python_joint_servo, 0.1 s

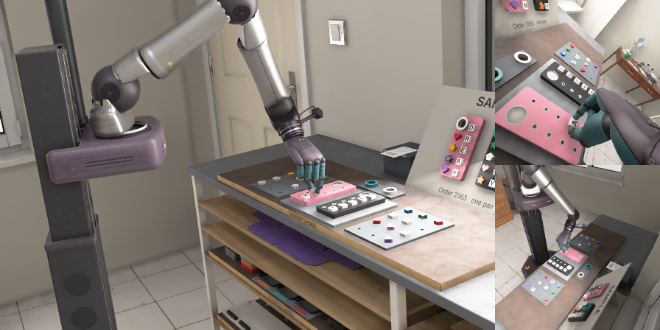R joints 13 61 34 103 90 -64 -31, 523 3 65, 0 0 -100, 35 -94 0, 6, tips 15 32 125, 16 60 126, 7 45 63, -10 43 56, -22 41 51. Torso joints 832. Base. Camera 145 -1604 639, 12 95 -29, 98 -16 -10
arm.servo_j([0.222, 1.064, 0.597, 1.795, 1.572, -1.122, -0.540])
arm.gripper.move(0.006)
arm.move_thumb(0.015, 0.032, 0.125)
arm.move_index(0.016, 0.060, 0.126)
arm.move_middle(0.007, 0.045, 0.063)
arm.move_ring(-0.010, 0.043, 0.056)
arm.move_little(-0.022, 0.041, 0.051)
torso.move(0.832)
base.move(0.000, 0.000, 0.000)

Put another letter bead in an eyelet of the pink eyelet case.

arm.servo_j([0.219, 1.072, 0.596, 1.785, 1.579, -1.127, -0.536])
arm.gripper.move(0.000)
arm.move_thumb(0.016, 0.042, 0.122)
arm.move_index(0.017, 0.050, 0.122)
arm.move_little(-0.021, 0.041, 0.052)
